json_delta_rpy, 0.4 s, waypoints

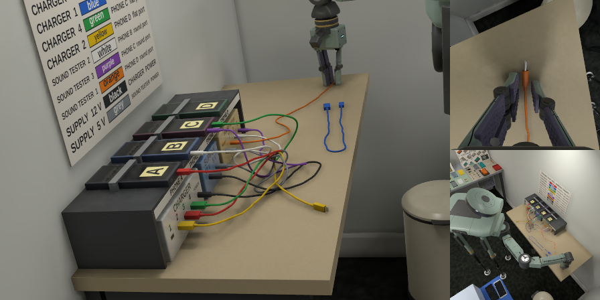R 825 -150 820, 0 0 -100, -92 -40 0, 18. Base. Camera -564 892 1360, 83 -40 -38, -49 -86 -17

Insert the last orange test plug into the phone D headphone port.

{"arm": {"position": {"x": 0.0, "y": 0.0, "z": -2.0}, "rotation": {"roll": 0.0, "pitch": -0.1, "yaw": 0.0}, "grip": 0.00}, "base": {"forward": 0.5, "left": 0.0, "turn_left": 0.0}}
